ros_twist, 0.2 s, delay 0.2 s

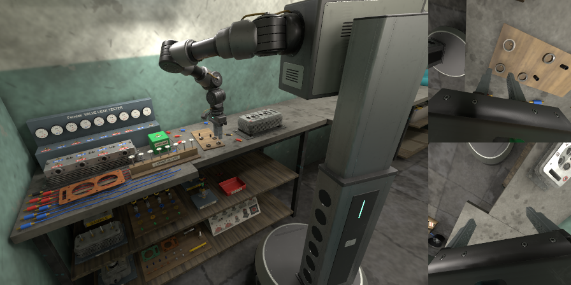R 450 -260 1102, 0 0 -100, 48 88 0, 110. L 400 353 859, 0 0 -100, 97 26 0, 33. Base. Camera -598 596 1341, 87 -19 -45, -24 -97 -6

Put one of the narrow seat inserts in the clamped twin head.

right_twist: {linear: {x: 0.000, y: 0.000, z: 0.000}, angular: {x: 0.00, y: 0.00, z: 0.00}}
right_gripper: {position: 0.110}
left_twist: {linear: {x: 0.000, y: 0.000, z: 0.000}, angular: {x: 0.00, y: 0.00, z: 0.00}}
left_gripper: {position: 0.033}
cmd_vel: {linear: {x: 0.000, y: 0.000}, angular: {z: 0.00}}
